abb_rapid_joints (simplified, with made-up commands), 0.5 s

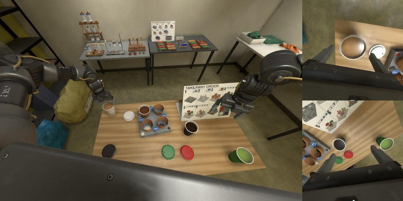R joints 111 48 -118 121 -72 6 -7, 450 -330 311, 0 0 -100, -21 -98 0, 106. L joints 89 46 -124 85 -55 3 -41, 524 424 139, 0 0 -100, 16 -99 0, 108. Torso joints 891. Base. Camera 124 11 779, 60 9 -80, 15 -99 0
T_ROB_R: MoveAbsJ [111.4,47.7,-118.4,120.6,-72.4,5.9,-7.5], v10, fine, tool0;
T_ROB_R: g_MoveTo 106.2;
T_ROB_L: MoveAbsJ [89.3,46.2,-124.2,84.6,-55.2,2.8,-41.4], v10, fine, tool0;
T_ROB_L: g_MoveTo 108.0;
Set_torso [891.4];
Set_base [0.0,0.0,0.0];

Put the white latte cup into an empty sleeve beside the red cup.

T_ROB_L: MoveAbsJ [85.8,44.7,-124.2,81.5,-52.6,2.3,-42.3], v60, fine, tool0;
